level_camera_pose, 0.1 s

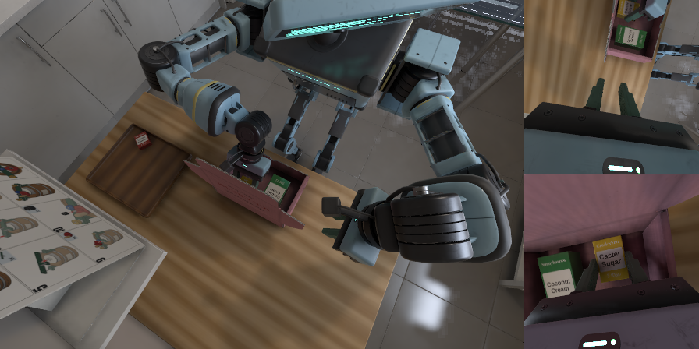R -95 689 229, -21 89 -41, -88 1 47, 47. L 109 491 82, -31 94 17, 50 1 87, 27. Base. Camera 717, -6 93 36, 100 6 0
R476672307479589459412501547047 L527623270469594517550501587027 B500500500

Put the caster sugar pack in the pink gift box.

R476674307479589459412501547043 L527623270469594517550501587026
